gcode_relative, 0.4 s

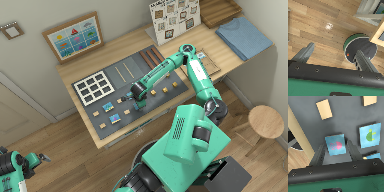R 427 -76 30, 0 0 -100, 96 -28 0, 58. L 423 523 266, 0 0 -100, 0 -100 0, 110. Base. Camera 75 247 1188, 29 -30 -91, -67 -74 3

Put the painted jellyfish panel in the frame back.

T1 G91 G1 X0.3 Y-0.1 Z-0.3 A-0.1 B0.1 C-0.5 S43.6
